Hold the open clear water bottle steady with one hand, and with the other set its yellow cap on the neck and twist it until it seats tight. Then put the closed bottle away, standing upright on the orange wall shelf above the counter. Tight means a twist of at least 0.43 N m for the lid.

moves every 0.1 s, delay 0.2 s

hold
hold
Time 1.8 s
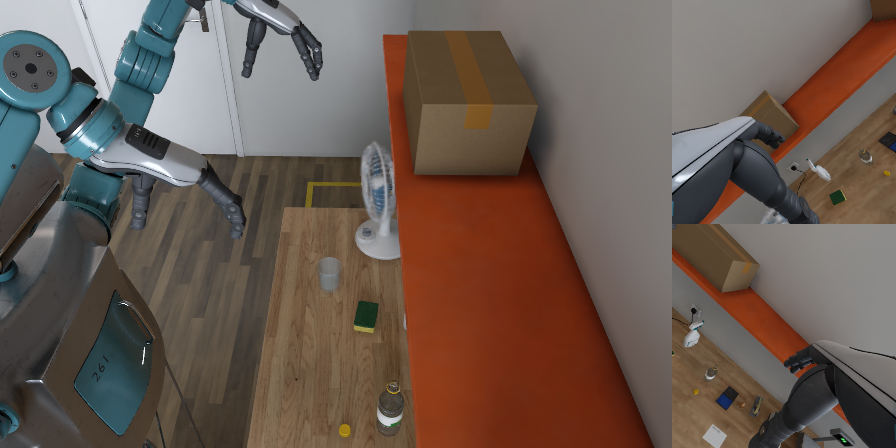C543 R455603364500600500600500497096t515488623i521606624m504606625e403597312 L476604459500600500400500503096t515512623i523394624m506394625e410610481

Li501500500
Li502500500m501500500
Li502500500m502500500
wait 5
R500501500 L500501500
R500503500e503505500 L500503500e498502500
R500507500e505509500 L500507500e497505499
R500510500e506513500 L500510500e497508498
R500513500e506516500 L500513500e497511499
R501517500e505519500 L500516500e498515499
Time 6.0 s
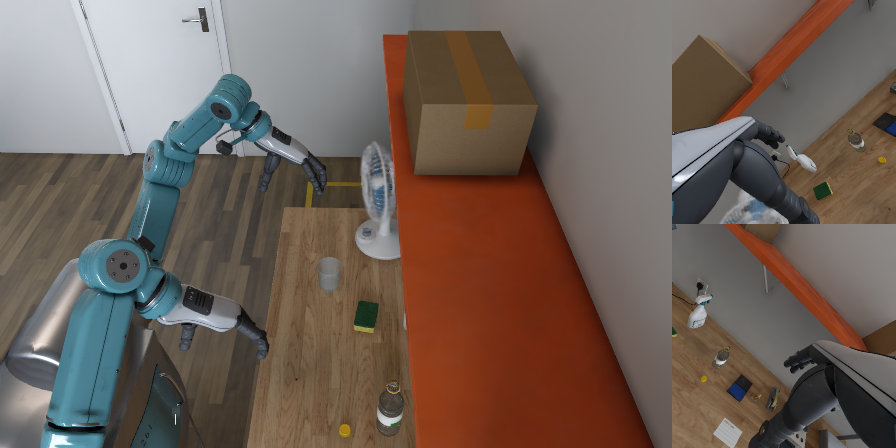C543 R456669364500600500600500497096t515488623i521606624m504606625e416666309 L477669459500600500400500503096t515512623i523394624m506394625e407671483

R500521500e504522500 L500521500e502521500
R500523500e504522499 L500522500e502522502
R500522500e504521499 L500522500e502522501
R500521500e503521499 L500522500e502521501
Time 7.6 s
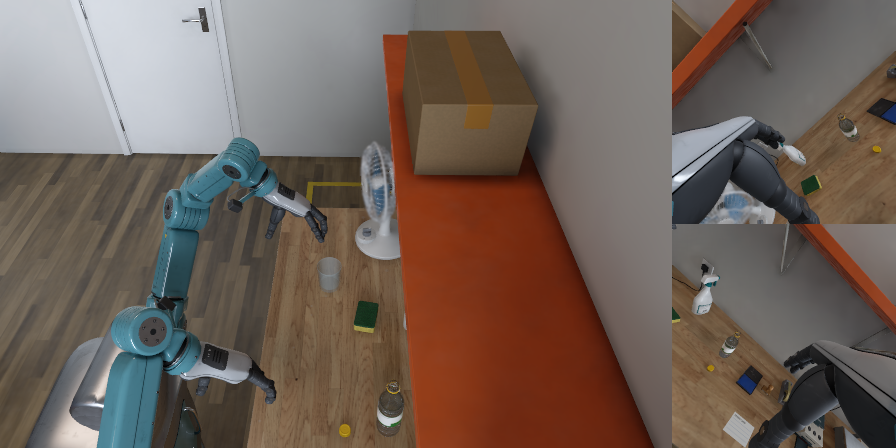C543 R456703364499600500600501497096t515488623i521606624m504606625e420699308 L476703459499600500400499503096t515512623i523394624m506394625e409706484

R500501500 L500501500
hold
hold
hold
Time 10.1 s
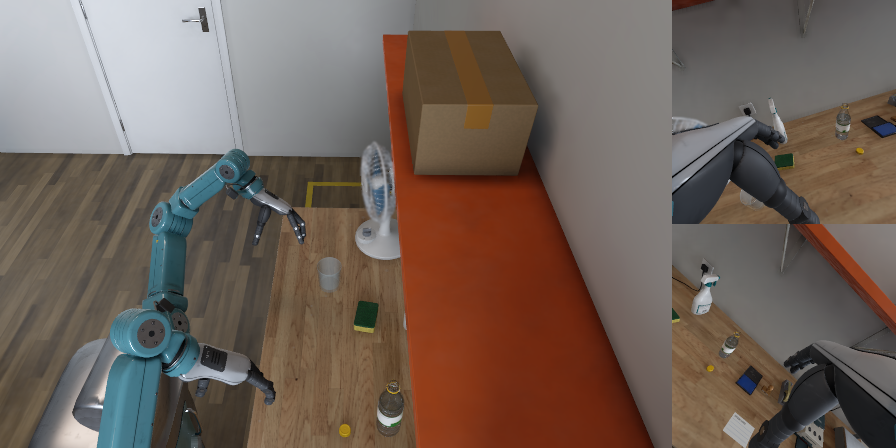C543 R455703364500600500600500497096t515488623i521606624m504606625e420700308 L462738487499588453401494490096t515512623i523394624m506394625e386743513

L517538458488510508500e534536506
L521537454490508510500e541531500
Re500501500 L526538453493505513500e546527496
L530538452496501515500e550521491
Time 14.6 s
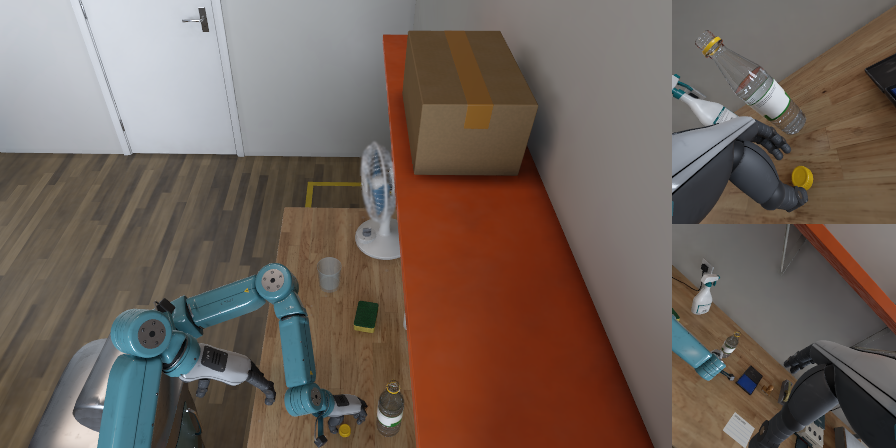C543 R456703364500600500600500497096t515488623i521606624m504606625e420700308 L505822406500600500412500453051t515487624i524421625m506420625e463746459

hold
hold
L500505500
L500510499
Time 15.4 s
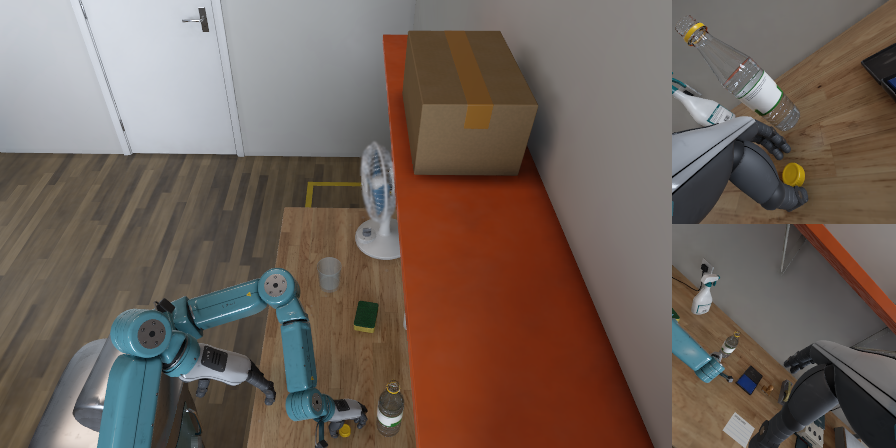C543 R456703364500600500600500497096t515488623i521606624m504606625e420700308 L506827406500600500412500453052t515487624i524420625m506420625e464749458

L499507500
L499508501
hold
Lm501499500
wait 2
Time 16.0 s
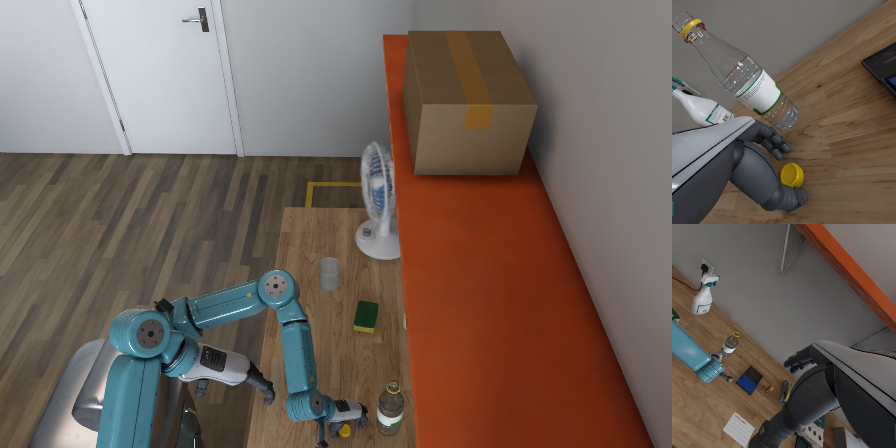C543 R455703364500600500600500497096t515488623i521606624m504606625e420700308 L506828406501600499412500453052t515487624i524420625m507420625e464750459

L498504499t501499500
L497500498t500497500i500503500m500502501
Lt500495500i500505500m500504500
L498500499i500505500m500505500
Lt500496500i500505500m500505500
L500500500t500496500i500505500m500505500
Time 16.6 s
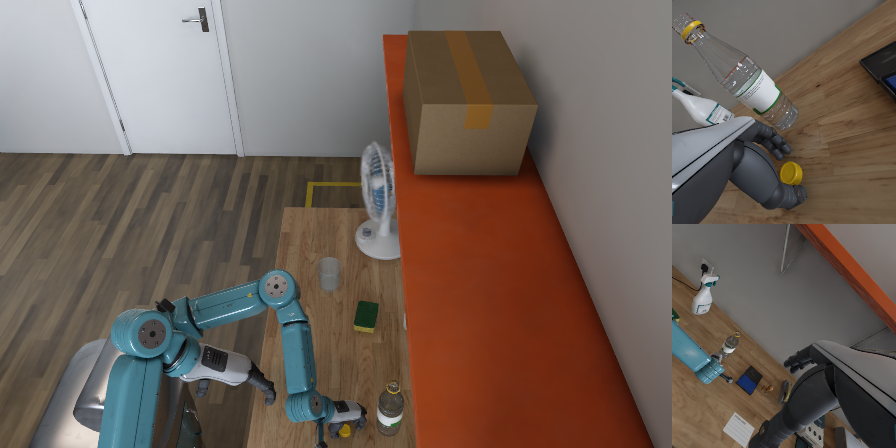C543 R456703364500600500600500497096t515488623i521606624m504606625e420700308 L505827405500600500412500453046t515484624i524423625m507422625e464750458

Lt500496500i500505500m500505500
Lt500496500i500505500m500505500
Lt500496500i500505500m500505500
Lt500496500i500505500m500505500
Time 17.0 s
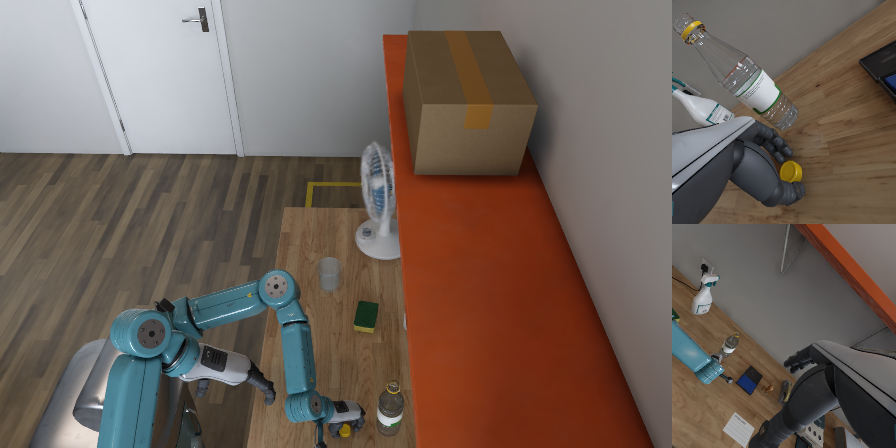C543 R455703364500600500600500497096t515488623i521606624m504606625e420700308 L505827405500600500412500453036t515479624i524429625m507428625e464750458

Lt500496500i500505500m500505500
Lt500496500i500505500m500505500
Lt499500500i500505500m499500500
Li500506500m500499500
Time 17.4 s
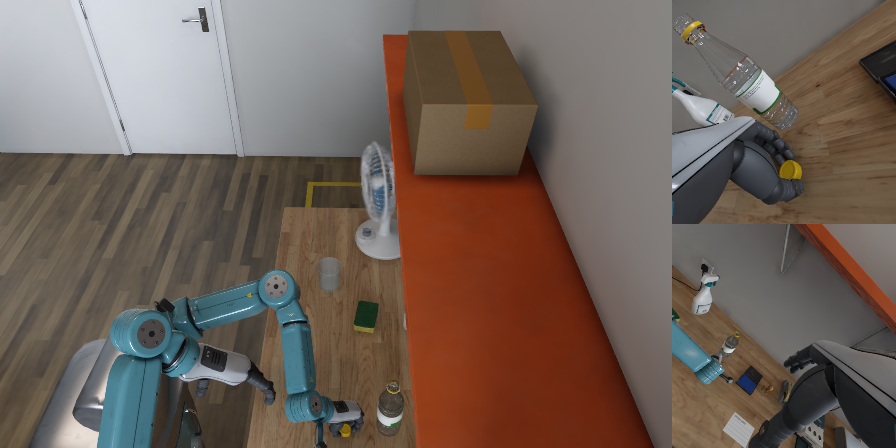C543 R455703364500600500600500497096t515488623i521606624m504606625e420700308 L505827405500600500412500453027t515476625i524435626m507433626e464750458

Lt500495499i499501499m500503499
Lt501489498i499502499m500505499
Lt502491498i499501499m500504499
L500499500i500503499
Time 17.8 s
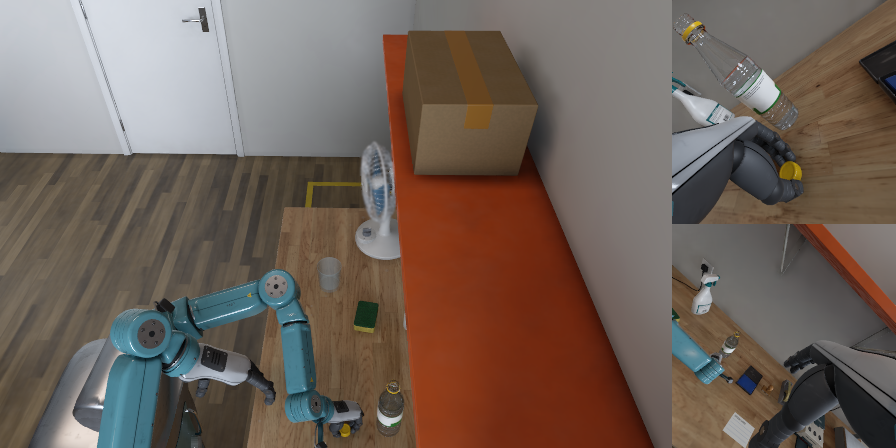C543 R455703364500600500600500497096t515488623i521606624m504606625e420700308 L505827405500600500412500453025t515476625i524438626m507434625e464750458

L500495500t501492499m500504499
L500488500
L500481500i499503499e496486502
L500475500
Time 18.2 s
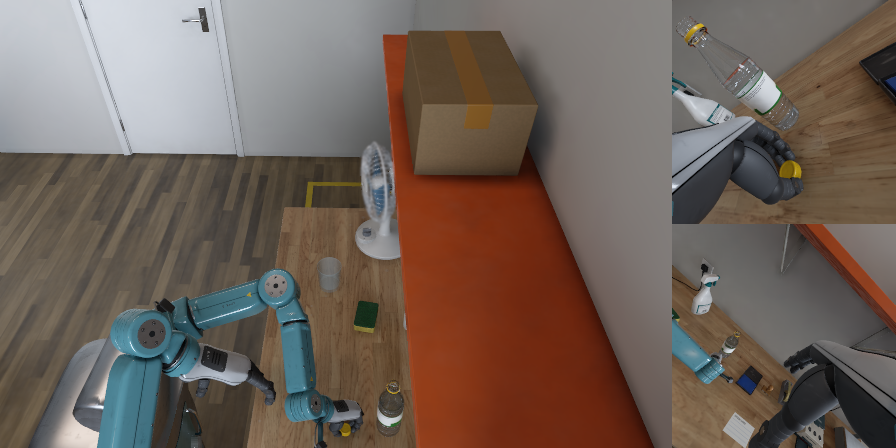C543 R456703364500600500600500497096t515488623i521606624m504606625e420700308 L505826405500600500412500453024t516475624i524437625m507434626e464750458

L500468500
L500461500500499501500
L500454500500498501500
L500449500500496500500e489474499
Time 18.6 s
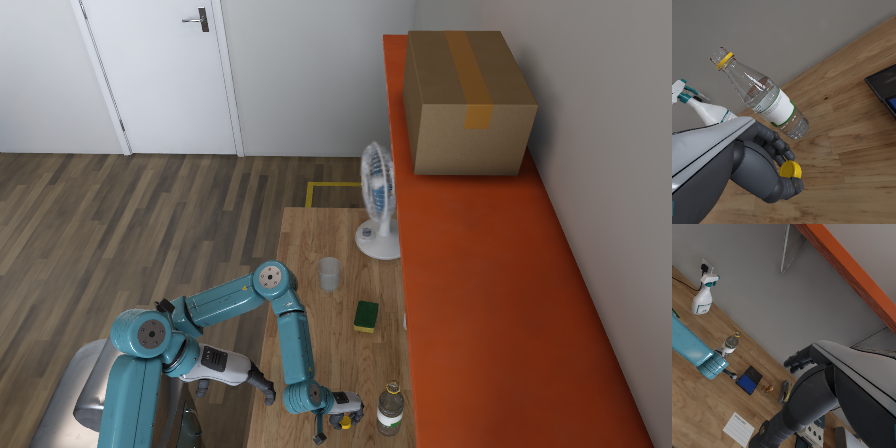C543 R456703364500600500600500497096t515488623i521606624m504606625e420700308 L505814405500600500412500453024t516475625i524437625m507434626e462744459

L501447500501496500500
L502446500501496500500
L508448501500494500500
L516452502500491500500
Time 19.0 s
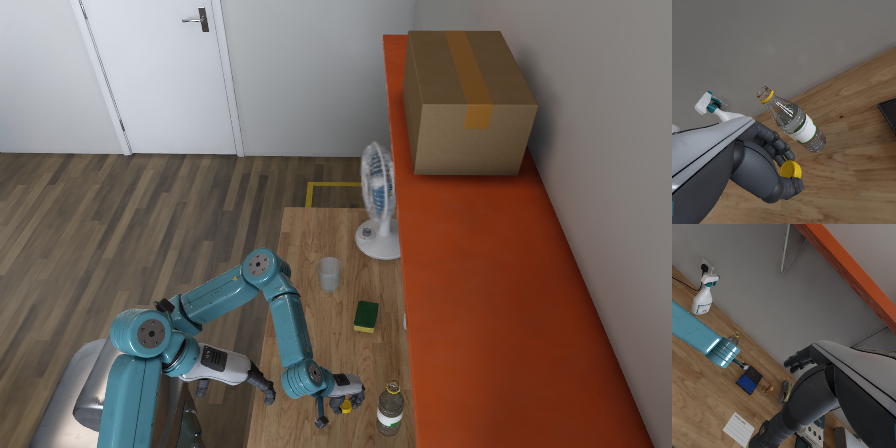C543 R455703364500600500600500497096t515488623i521606624m504606625e420700308 L505793405500600500414500449024t516475625i524437625m507434626e457734460

L527459504500486500500e498489477
L535467506500483500500e502494468
L539479506500482500500t499492498m500505498e506503463
L538490506500483499500t499491498i499504499m500506498e509510461
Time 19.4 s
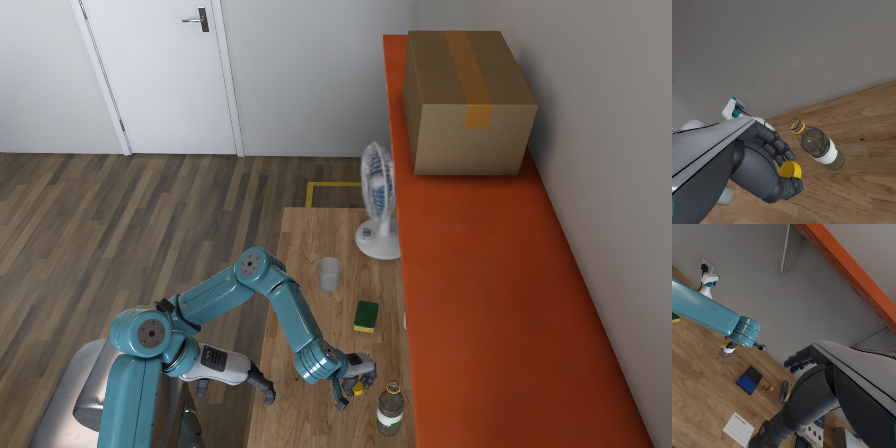C543 R455703364500600500600500497096t515488623i521606624m504606625e420700308 L514773407500600500424500435024t516475625i524437625m507434626e455727454

L533497506501485499500t500490498
L527501505501488499500
L521502504500491499500i500504499
L515502503500494499500
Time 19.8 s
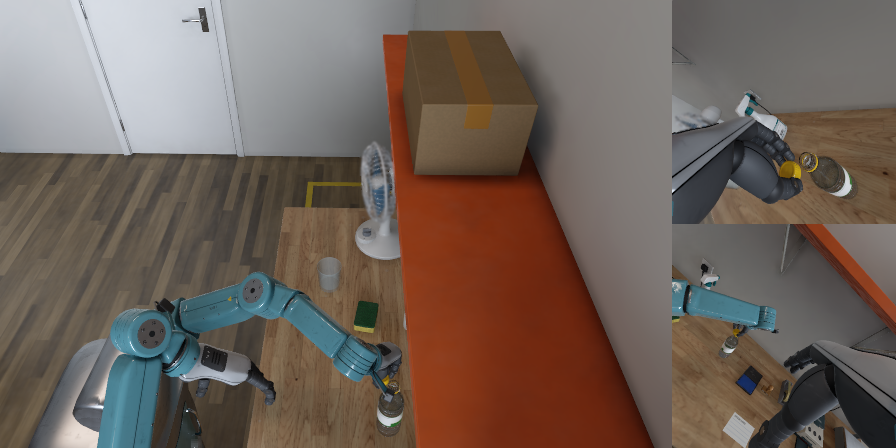C543 R456703364500600500600500497096t515488623i521606624m504606625e420700308 L528769409499600500441499419024t515475625i524437625m507434626e458730438

L508501502501497499500
hold
hold
hold
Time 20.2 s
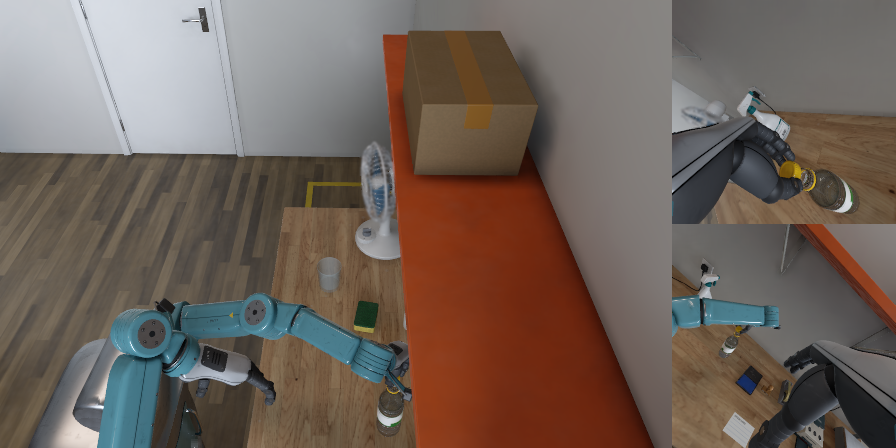C543 R456703364500600500600500497096t515488623i521606624m504606625e420700308 L533770410500600500447500415024t515475625i524438625m507434626e460736428

hold
R503501501501500500500
R509503503503499501500
R515505505505498501500e506504496
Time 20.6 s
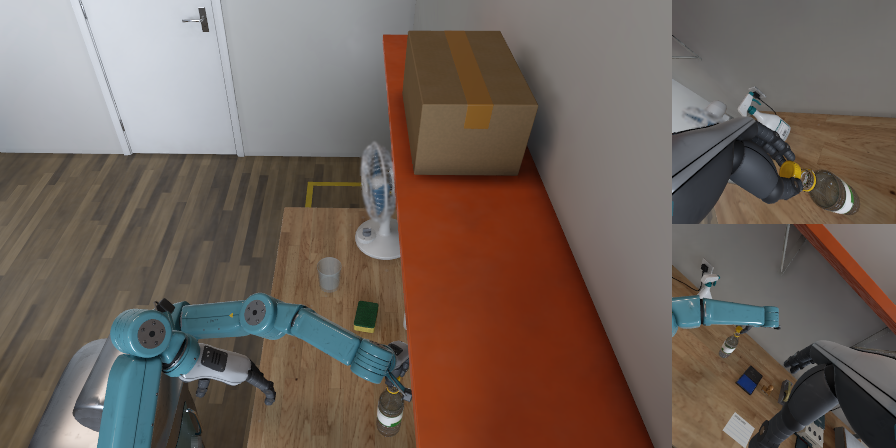C543 R456703364500600500600500497096t515488623i521606624m504606625e420700308 L533770410500600500447500415024t515475625i524438625m507434626e460736428

R522507506507497501500e507505494
R527509507510497501500e510508492 Lt501489497m499507497
R533512509512497501500e513510490
R538514510514497501500e515512489
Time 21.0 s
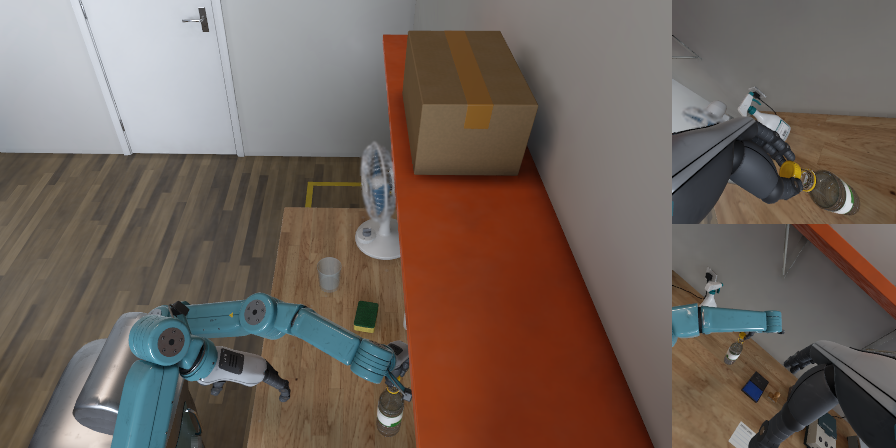C543 R463706366499600508600501500096t515488623i521606624m504606625e423702307 L533769410500600500447500415024t515475625i524438625m507434626e460736428

R543516509516497501500e517514487
R547518508519497501500e518517485 L500501500
R551520507520498500500e518519484
R554522504521500500500e518522483
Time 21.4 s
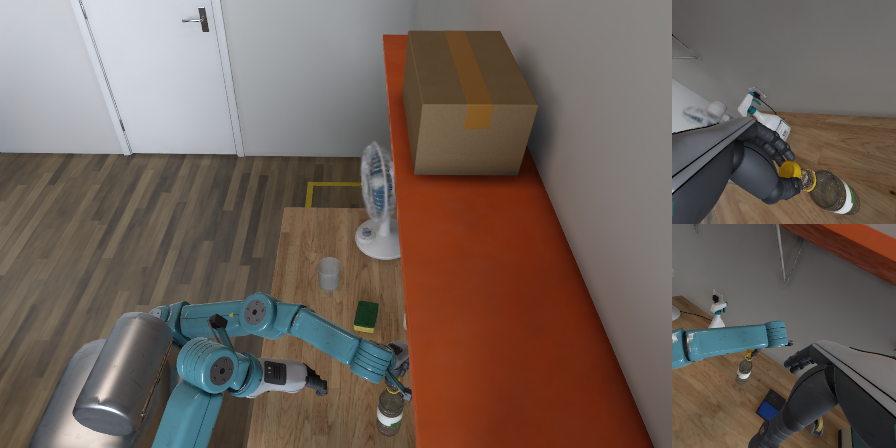C543 R479712371496596529600503505096t515488623i521606624m504606625e429707303 L533769410500600500447500415023t515475624i524438625m506434625e460736428

R556525501523501500500e518523482
R559528496524503499500e517526481
R560531491525505498500e516528480
R558536489524506497500e515530481
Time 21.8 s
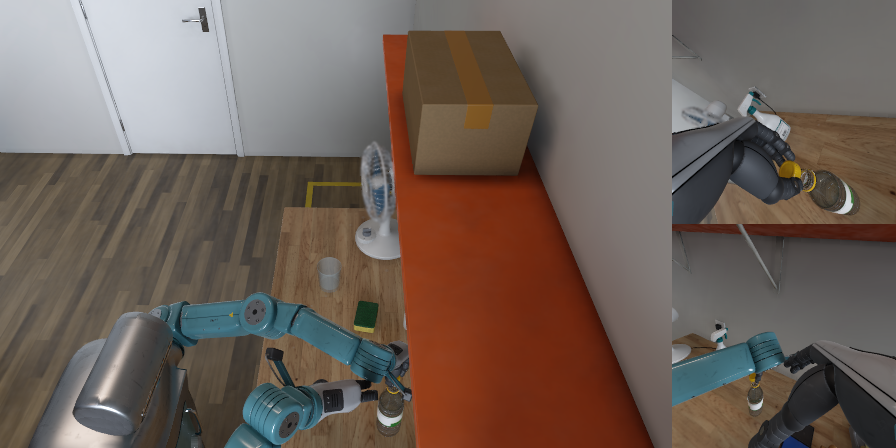C543 R502721374495582558600502506096t515488623i521606624m504606625e437715296 L533770410500600500447500415023t515475624i524438625m506434625e460736428

R549541497522503496500e516531486
R534548516521498496500e519534493
R519552532520495496500e521534500
R510552537519495496500e520536503
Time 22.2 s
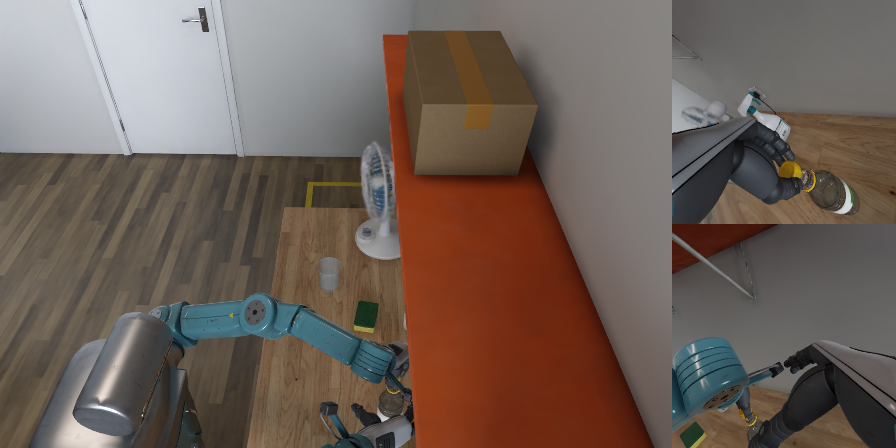C543 R525736373501558581600497501096t515488623i521606624m504606625e444728290 L533770410500600500447500415023t515475624i524438625m506434625e460736428

R506550533519498496500e518535505
R504550526519502497500
R502549519518505498500
R500548514517507499500e511538504
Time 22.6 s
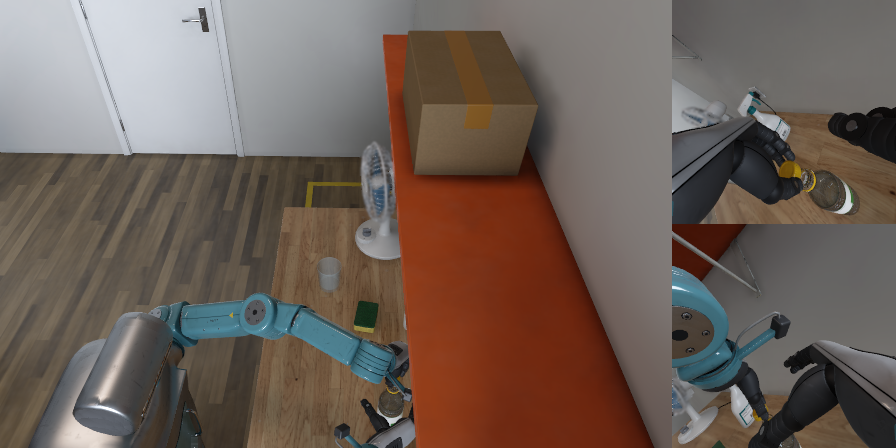C543 R529757388499534594599491505096t515488623i521606624m504606625e453743291 L534770410500600500447500415023t515475624i524438625m506434625e460736428

R498546509515509500500e509538504
R498545504512511501500e506534504
R497543500510511502500e504530504
R495541498508512502500e503529504
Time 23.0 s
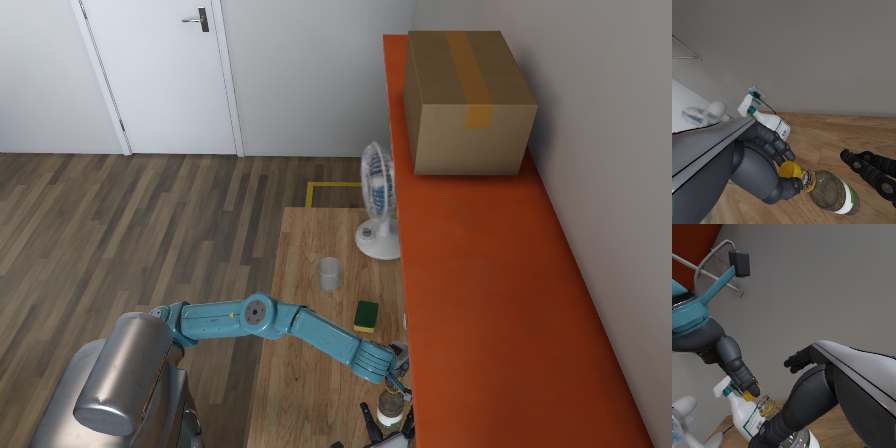C543 R529777393510512599599490491096t515488623i521606624m504606625e458758293 L534770410500600500447500415023t515475624i524438625m506434625e460736428

R494538496506512503500
R494533495504511503500
R494528495503509503500
R494525495502507502500
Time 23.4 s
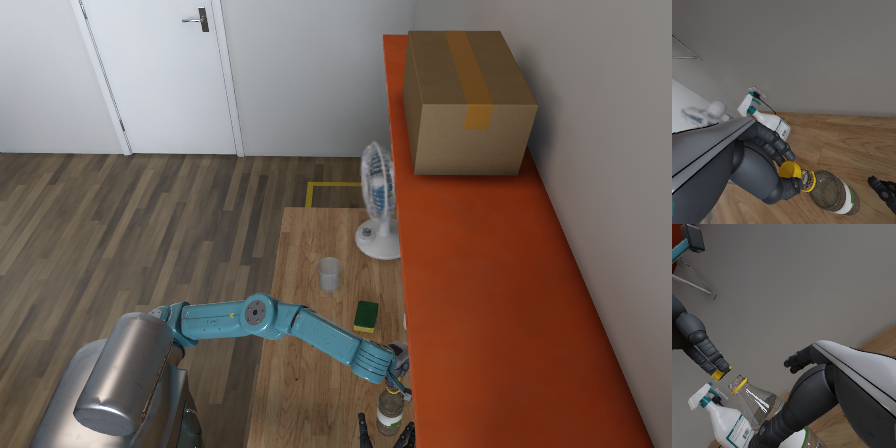C543 R528793392526502596596496474096t515488623i521606624m504606625e459770294 L534770410500600500447500415023t515475624i524438625m506434625e460736428

R495519496502506502500
R496512497501504501500
R498506499
R499503500500501500500
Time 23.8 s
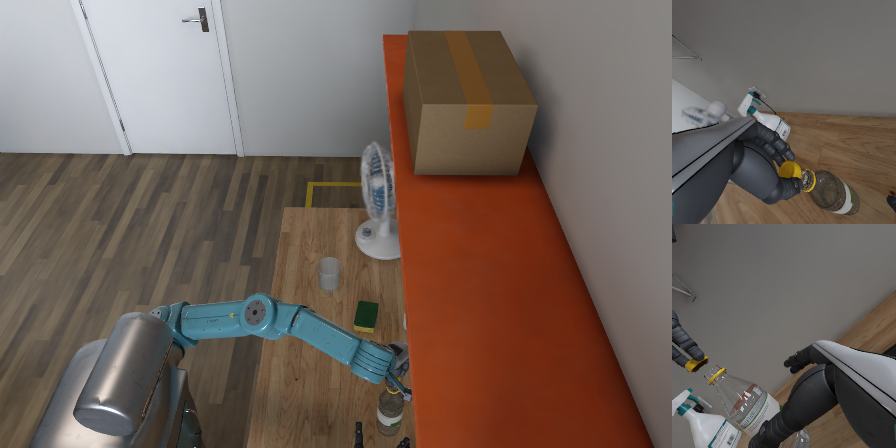C543 R526803390536500593593500464096t515488623i521606624m504606625e459777295 L534770410500600500447500415023t515475624i524438625m506434625e460736428

hold
hold
R503499505
R505499511
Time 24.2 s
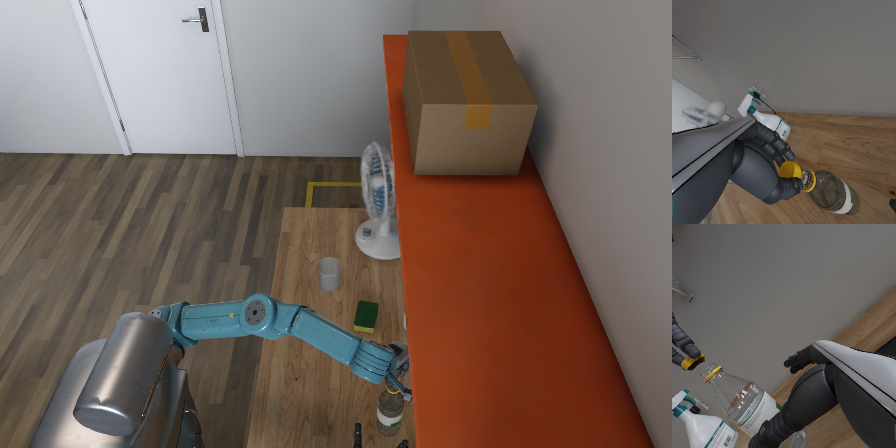C543 R525804390538500593593500462096t515488623i521606624m504606625e459778296 L533770410500600500447500415023t515475624i524438625m506434625e460736428

R507500518
R509500523
R511500526
R511500527
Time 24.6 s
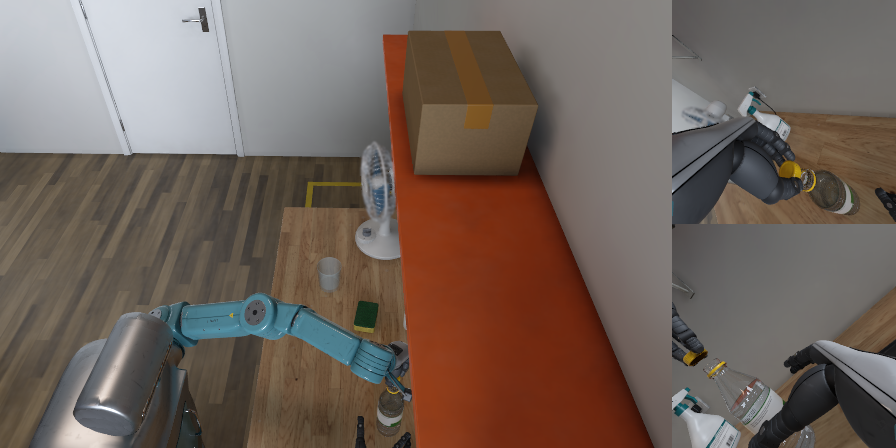C543 R528804395537500593593500463096t515488623i521606624m504606625e460778300 L533770410500600500447500415023t515475624i524438625m506434625e460736428

R509500522
R506500516
R503500508
hold
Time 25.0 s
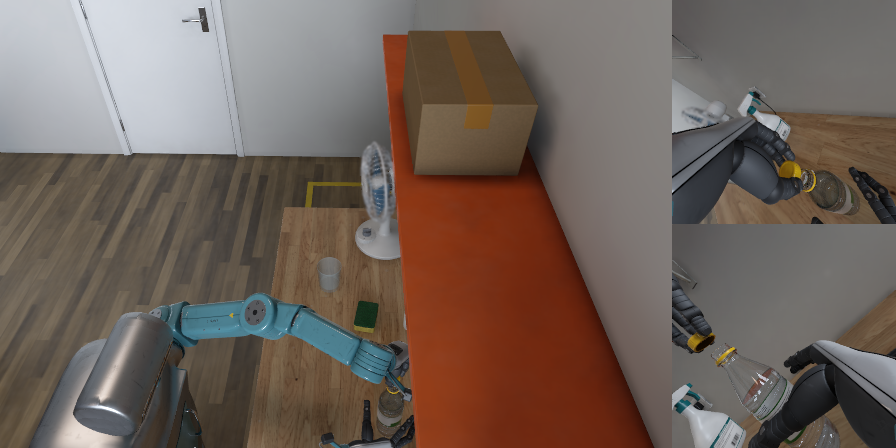C543 R532804405537500593593500463096t515488623i521606624m504606625e462780311 L534770410500600500447500415023t515475624i524438625m506434625e460736428

hold
R502500503 L500499499
R504500507t500502501i500498501m500497500 L500498498
R505500513t500508501i500492501m500492500 L501498498t499490498i499504499
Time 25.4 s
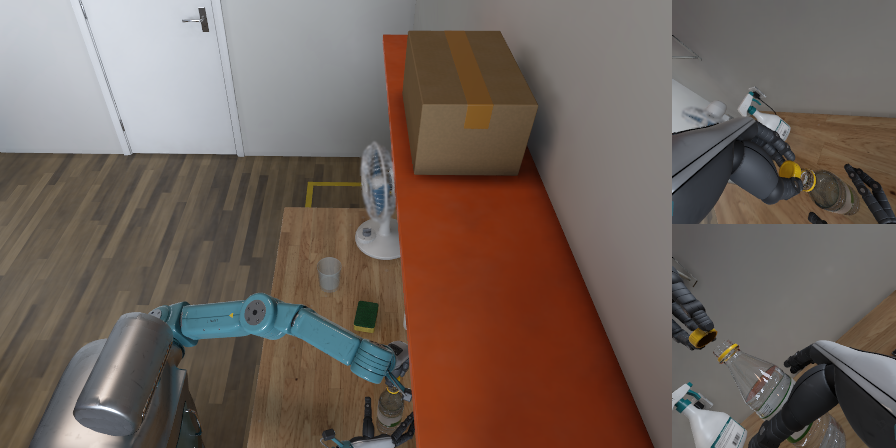C543 R532804407537500593593500463096t515488623i521606624m504606625e463780313 L533770410500600500447500415023t515475624i524438625m506434625e460736428

R505500516t500511501i500489501m500488500 L501499498e502506496
R506500516t500512500i500487500m500488500
R506500515t500512500i500489500m500488500 L500500500
R505500512t500512500i500489500m500488500
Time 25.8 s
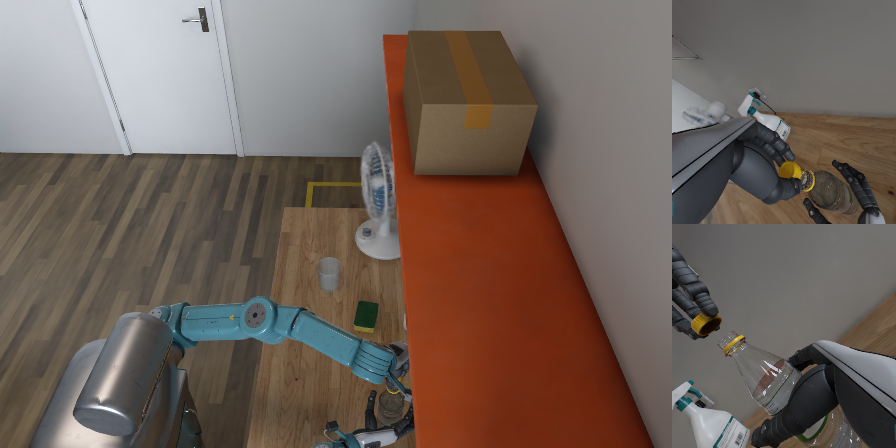C543 R534804412537500593593500463083t515497624i521595626m504596625e463781318 L534769409500600500447500415024t515475624i524438625m506435625e460737426

R504500509t500514500i500488500m500488500
Rt500513500i500489500m500488500
Rt500511500i500488500m500488500
R500500500t500496500i500488500m500488500
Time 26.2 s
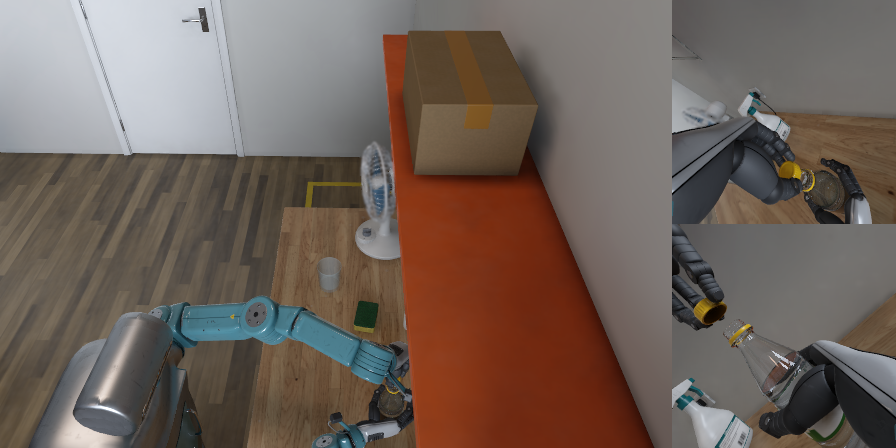C543 R536804417537500593593500463053t515513624i521580626m504581625e463782324 L534769409500600500447500415024t515475624i524438625m506435625e460738426

Ri500501500m500488500
Rt500494500m500488500
Rt500507499i500495499m500500499
Rt501519498i500485497m500500498
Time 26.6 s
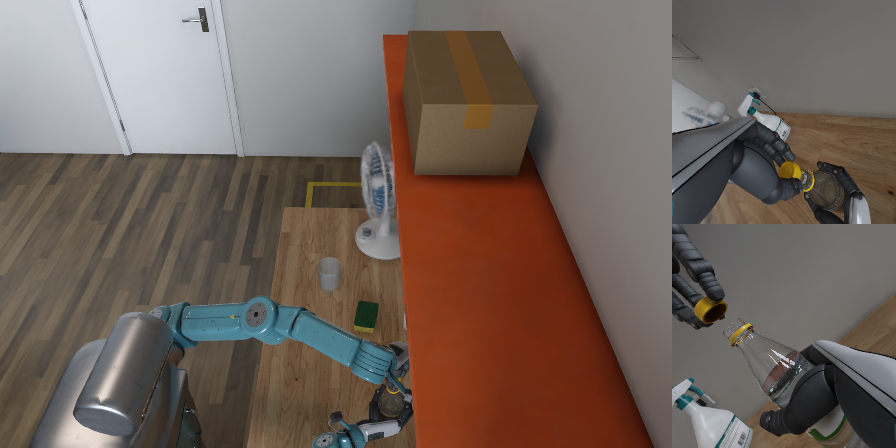C543 R537804417537500593593500463043t515512624i521573626m504566626e463782325 L534769409500600500447500415024t515475624i524438625m506435625e460738426

Rt502528495i499479495m500498497
Rt502525494i499483495m500495498
Rt501520495 Lt501489498m500506498
Rt501515497
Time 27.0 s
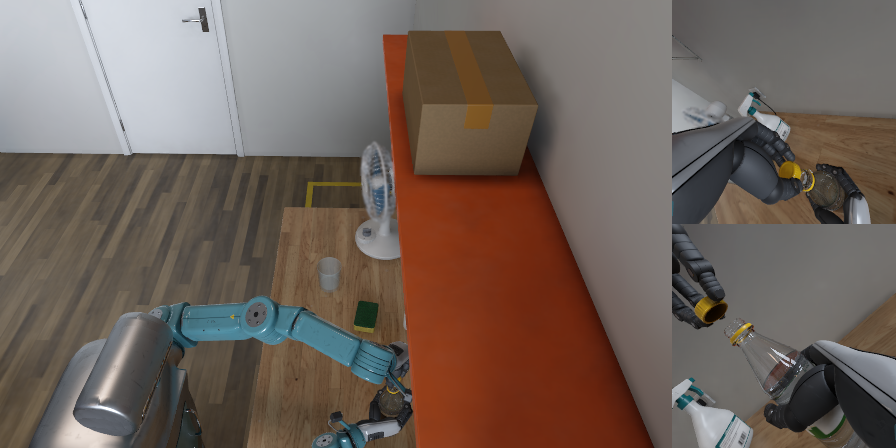C543 R536803417537500593593500463024t516524623i521565624m504562623e463782325 L534769409500600500447500415024t515475624i524438625m506435625e460738426

R501501500t501512498
hold
hold
R500501501
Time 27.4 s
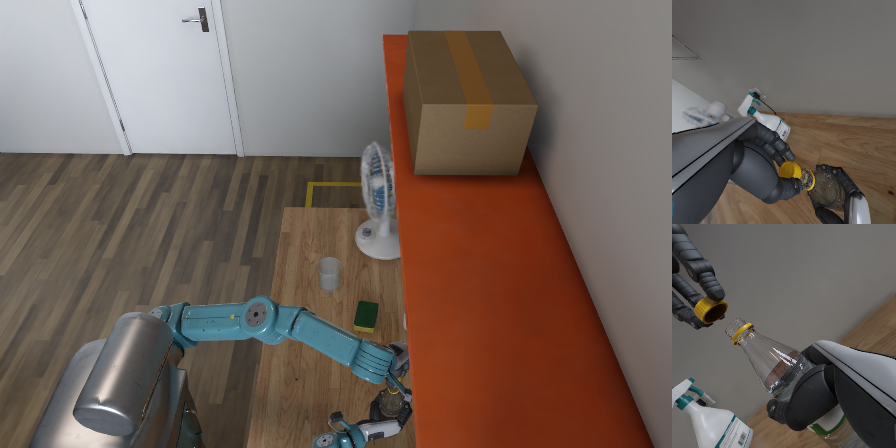C543 R537803417537500593593500463019t516528622i521563623m504560622e463782325 L534769409500600500447500415024t515475624i524438625m506434625e460738426

hold
R501501501
hold
hold
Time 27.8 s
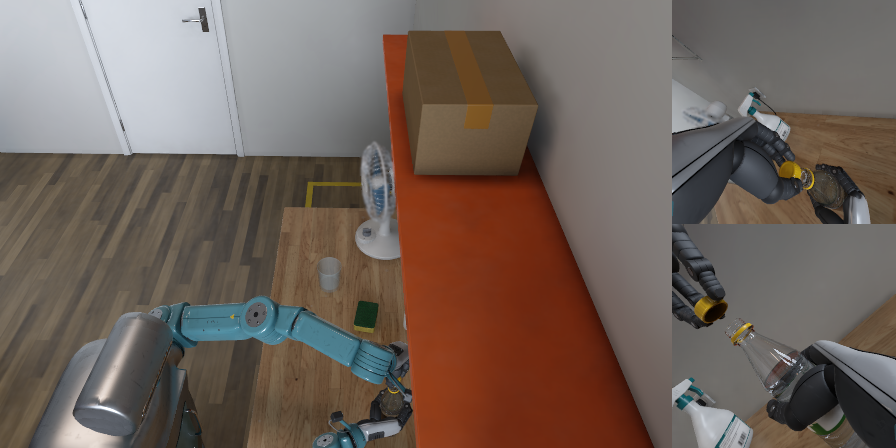C543 R537803417537500593593500463019t516528622i521563623m504560622e463782325 L534769409500600500447500415024t515475624i524438625m506434625e460738426

R500501501
Rt501514497
R501501501
hold
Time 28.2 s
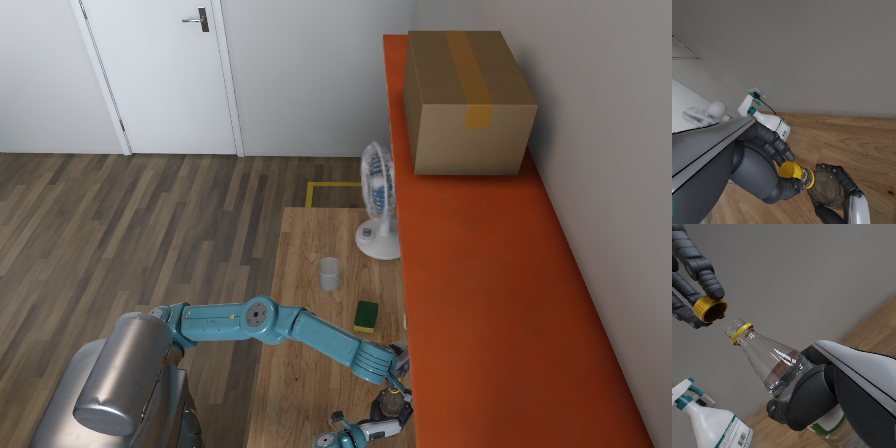C543 R537803417537500593593500463019t516528622i521563623m504560622e463782325 L534769409500600500447500415024t515475624i524438625m506434625e460738426

hold
R500501502
hold
hold
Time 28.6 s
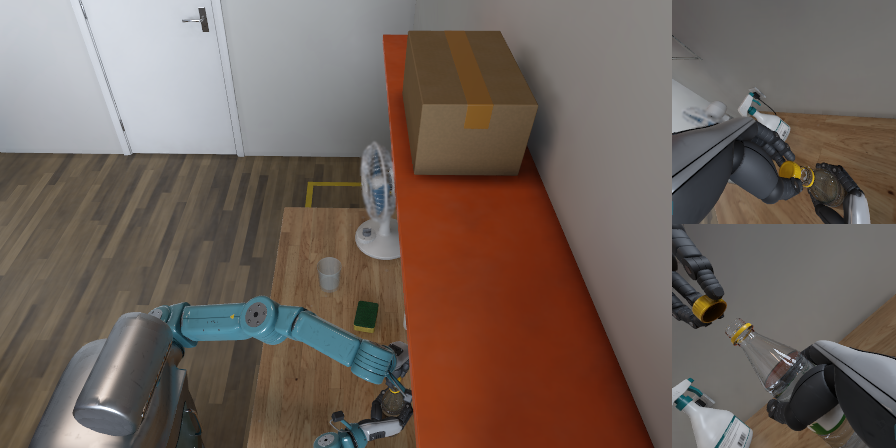C543 R537803417537500593593500463019t515528622i521563623m504560622e463782326 L534769409500600500447500415024t515475624i524438625m506434625e460738426

R500501501
hold
hold
hold
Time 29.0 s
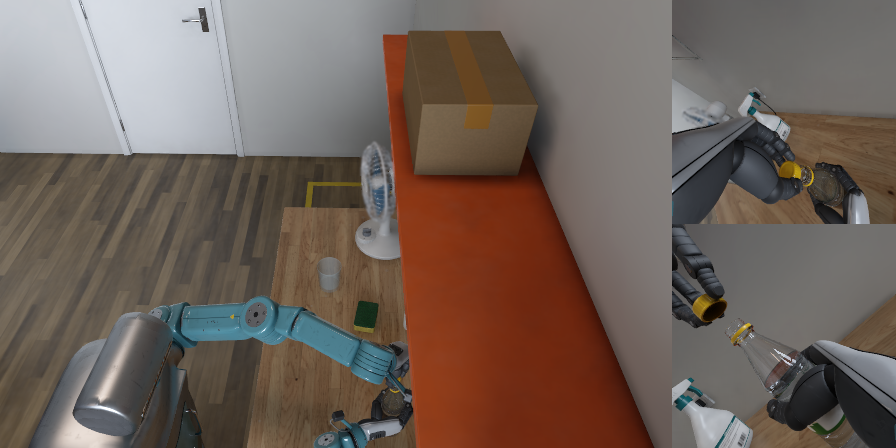C543 R538803418537500593593500463019t515528622i521563623m504560622e463782326 L534769409500600500447500415024t515475624i524438625m506434625e460738426

R500501501
hold
hold
L502502502
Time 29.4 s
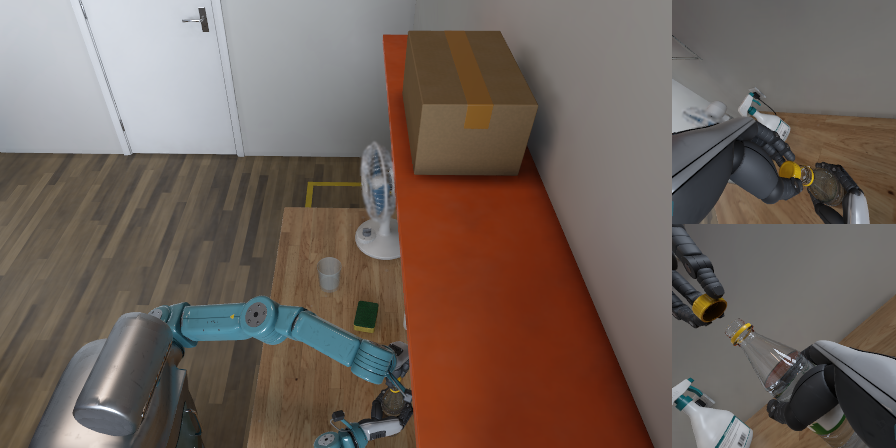C543 R538803418537500593593500463019t515528622i521563623m504560622e463782326 L534769409500600500447500415024t515475624i524438625m506434625e460738426

L503505504
L504509505
L503511504
L502511502
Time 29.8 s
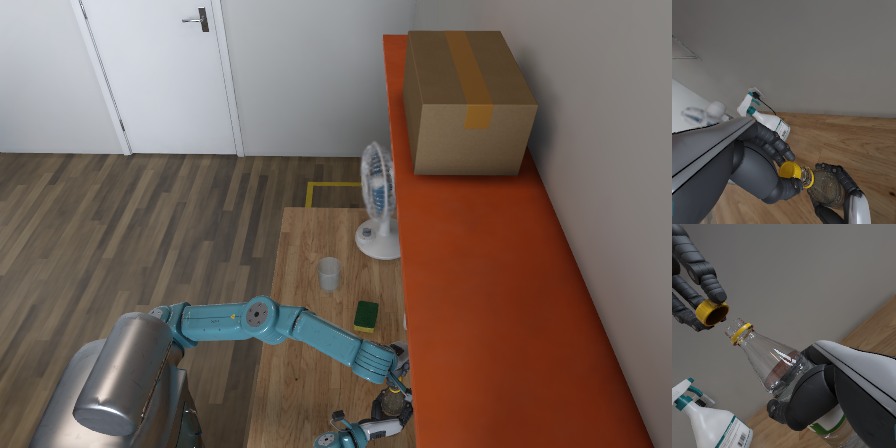C543 R538803418537500593593500463019t515528622i521563623m504560622e463782326 L534770410500600500447500415024t515475624i524438625m506434625e460738427

L501509500
L500507500
L500506501
L500507501
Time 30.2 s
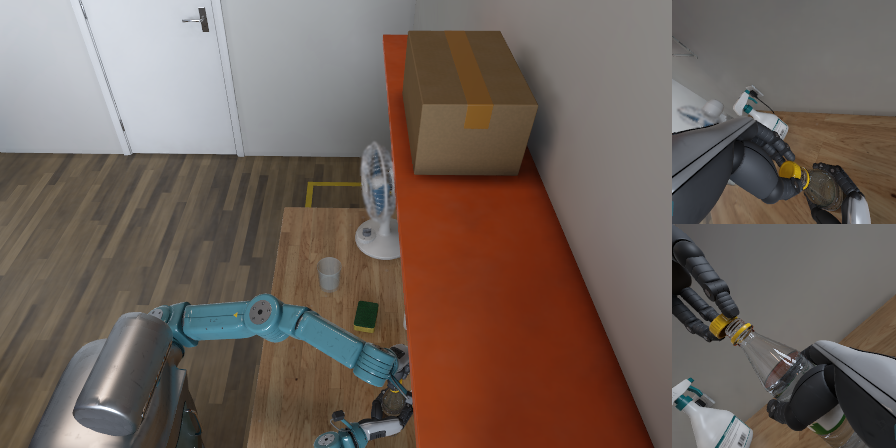C543 R538803418537500593593500463019t515528622i521563623m504560622e463782326 L535774411500600501447501415023t515475624i524438625m506434625e462740429

L500508500
L501509499
L501510500
Rt500513497i500489498 L501510500
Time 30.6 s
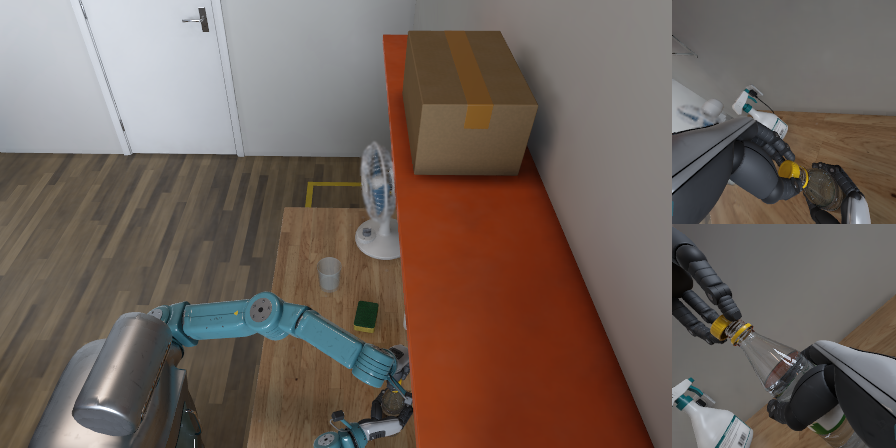C543 R537803418537500593593500463019t515528622i521563623m504560622e463782326 L535775411501600500447501415023t515475624i524438625m506434625e462740431

hold
hold
hold
L501498501t502489497
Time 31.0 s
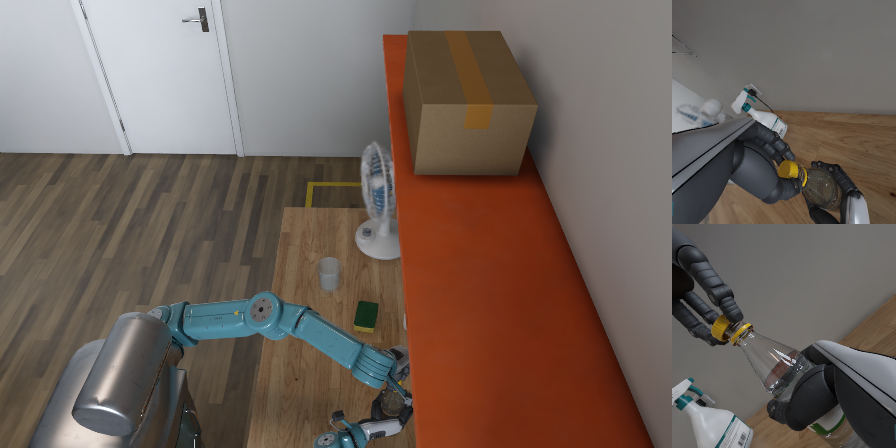C543 R538803418537500593593500463019t515528622i521565624m504560622e463782326 L535776411501600500447500415023t515475624i524438625m506434625e462740431

L501490500
L501485500500500500500
L500485499
L500491500
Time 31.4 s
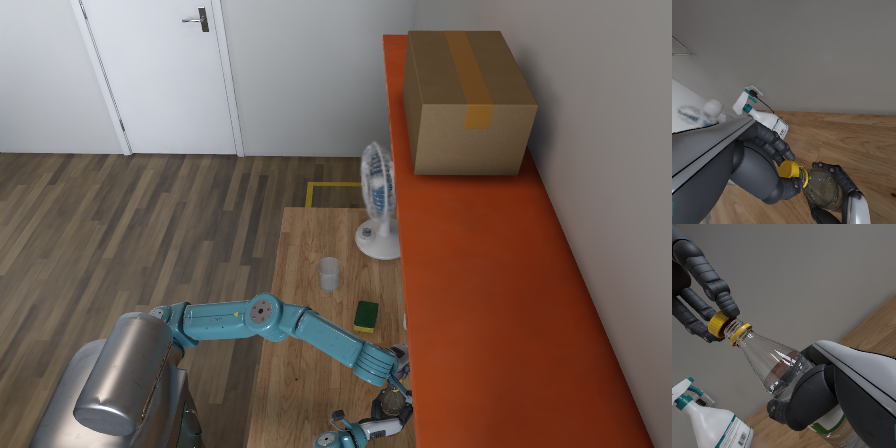C543 R538804418537500593593500463019t515528622i522564624m504560622e463782326 L535773411500600500447500415023t516475624i524438625m506434625e462740430

R501501500500500500500
hold
hold
L500502499
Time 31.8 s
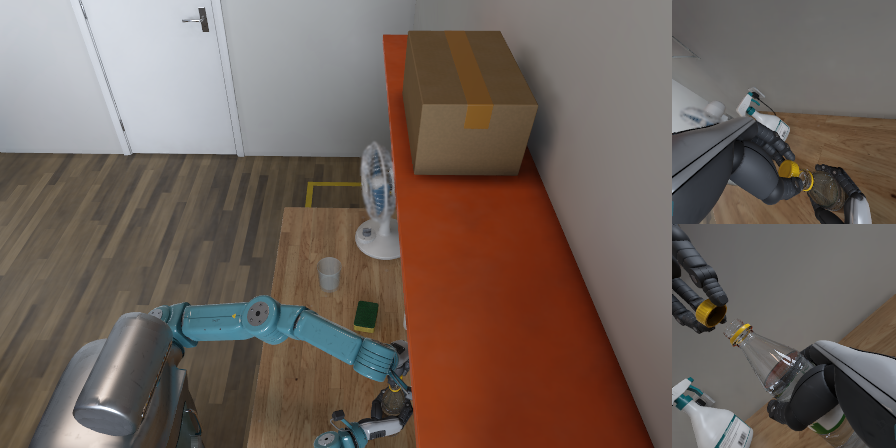C543 R538804418537500593593500463019t515528622i522564624m504560622e463782326 L535770411500600500447500415023t516475624i524438625m506434625e461739427

L500504498
L500505497
L500505498t499490498
L500506499
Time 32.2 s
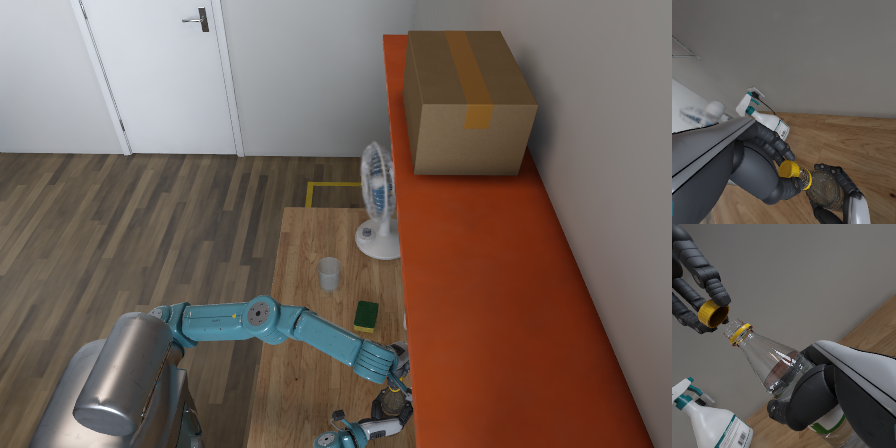C543 R538804418537500593593500463019t515528622i522564624m504560622e463782326 L535771410500600500447500415023t516475624i524438625m506434625e461739428

Rt502513497i499488497 L500507500
L500508500
L500507500e504506504
L500506500
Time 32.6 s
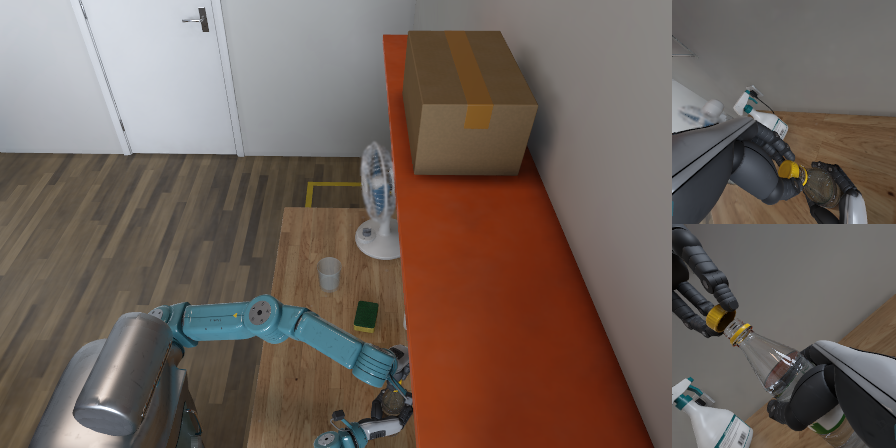C543 R538804418537500593593500463019t515528622i522564624m504560622e463782326 L535774410500600500447500415024t515475624i524438625m506434625e461740429

L501505500
L501506500
L500507500
L500507500
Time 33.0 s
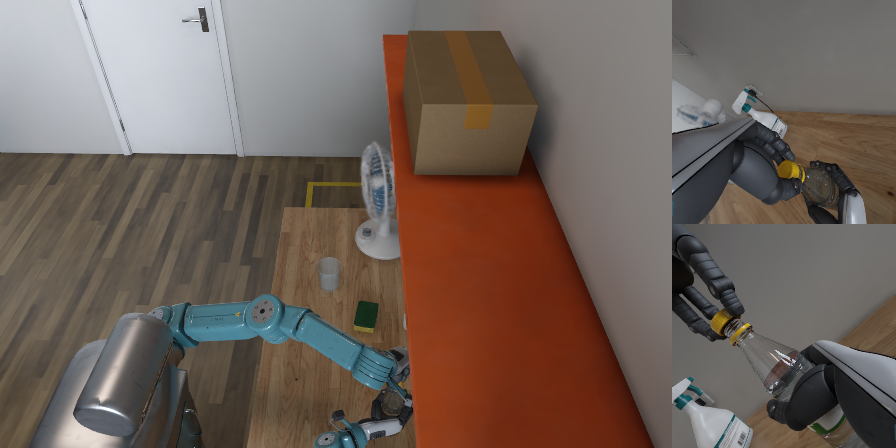C543 R538804418537500593593500463019t515528622i522564624m504560622e463782326 L535775410501600500447500415023t515475624i524439625m506435625e462741430

hold
hold
hold
L501501500
